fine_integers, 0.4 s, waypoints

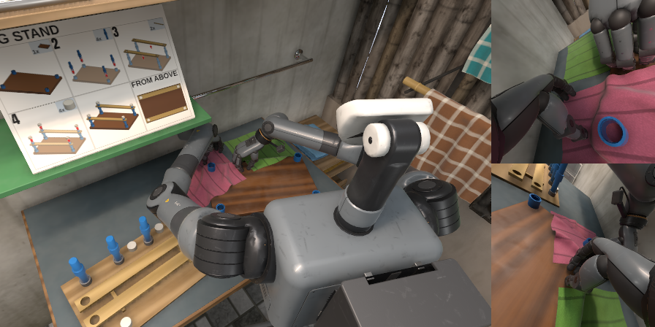R 609 32 834, 0 0 -100, 4 100 0, 10, tips 17 34 124, 25 60 124, 6 60 124, -14 60 121. L 715 145 816, 1 0 -100, -70 72 -1, 72, tips 16 -3 124, 28 -90 125, 6 -92 124, -16 -87 121. Base. Camera -217 284 1730, 67 -20 -71, -23 -97 7
60851,3185,83442,-664,-31406,-3,992,1676,3373,12365,2467,5989,12425,560,6042,12414,-1375,6012,12095,71473,14464,81608,-11797,29036,-70,7191,1637,-281,12395,2753,-9026,12486,560,-9217,12406,-1616,-8688,12139,0,0,0

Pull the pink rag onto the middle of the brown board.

60888,3193,83134,-663,-31381,-28,1045,1723,3326,12305,2459,5997,12425,560,6060,12422,-1410,6003,12098,71409,14527,81121,-11801,29097,26,3505,1789,-3102,12188,2648,-7459,12447,560,-8133,12393,-1617,-8544,12139,4,0,-1
